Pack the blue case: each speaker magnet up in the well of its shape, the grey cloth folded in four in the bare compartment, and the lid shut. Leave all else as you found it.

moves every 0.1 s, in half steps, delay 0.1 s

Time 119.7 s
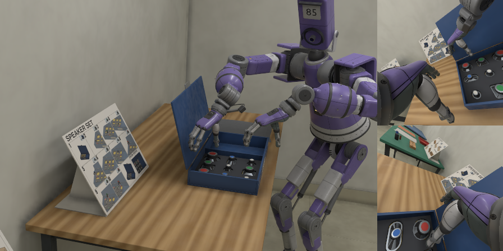C519 R524659648493600495422491437096t515488623i521604625m504606626r488599623e559598739 L572641618491600499599509509096t515513623i521394624m504394625r487393622e675604618

hold
R517500525500502500500t500503501i500497501m500497500r500497500 L504500527t500490502i500507501m500503500r500503500
R537500552500506500500t500508501i500491501m500491499r500491500 L508500558t500485502i500513501m500509500r500509500
R552500574500508500500t499511501i500488501m500489500r500489500 L512500585t499483501i500515501m500512500r500512500
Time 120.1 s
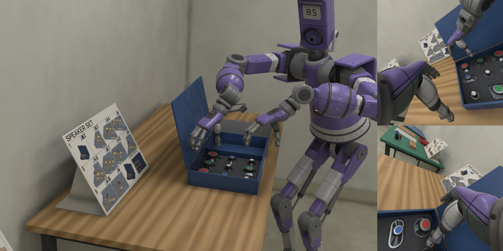C519 R526659649493600495422492438096t516488623i521605624m504606626r488606622e558598741 L573642620491600500599509509096t516511623i521396625m504394625r487394622e675604618

R563500584500508500500t499512500i500487500m500488500r500489499e472478571 L515500593t499487500i500512500m500512500r500512500e504494499
R568500591500508500500t500512500i500488500m500487500r500489500e476476569 L513500581t500488500i500512500m500512500r500512500
R568500591502508498500t500512500i500488500m500488500r500489500 L510498558t500493500i500511500m500512500r500512500
R568502591502508498500t500512500i500489500m500488500r500488500 L505500533t500493500i500505500m500512500r500512500
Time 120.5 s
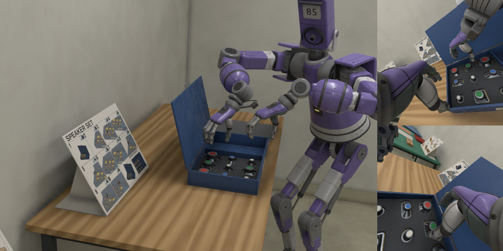C519 R540659668492600494418490443068t515505624i521587625m504588625r488589622e552593756 L576641639491600499599509509061t515490624i521416625m504411625r488411622e675604618

R568502591502508498500t500505500i500499500m499500500r500493500e488494555 Li500504500m500505500r500505500
R568500591500508500500t501510500i500496500m500498500r500495500e490492553 Lt500501500i500501500r500504500
R566500586502508500500t500502500i500498500m500497500e494494542 Lt500496500i500504500m500501500
R554500573502506498500t500503500m500497500e497500532 Lt500499500i500501500m500502500
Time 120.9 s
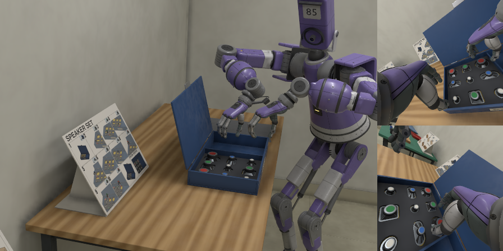C519 R554659688492600494415490448051t515516624i521580625m504583625r488580622e549592768 L576641642491600499599509509051t515486624i521421625m504419625r488420622e675604618

R537500550502504498500t500510498i500492499m500494499e497498524 Lt500495500i500503500
R520502527t500501500i500499500m500499500 Lt500501500i500499500m500502500
R507500509502502500500t500497500i500501500m500499500 Lt500501500
hold
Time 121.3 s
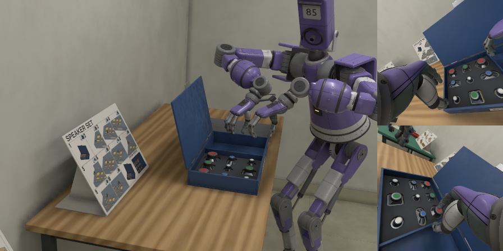C519 R561659697492600495414491450041t515520624i521575625m504578625r488579622e549592774 L576641642491600499599509509046t515484624i521423625m504421625r488421622e675604618

hold
Ri500501500
B498500493
B495499480
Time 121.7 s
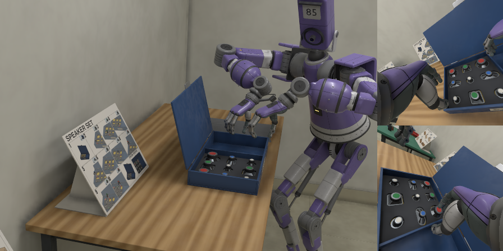C519 R561659697492600496414491451047t515516624i521578625m504578625r488579622e549592773 L576641642491600499599509509047t515485624i521422625m504422625r488421622e675604618

B492499466
B489499453
B487499443
B484499433
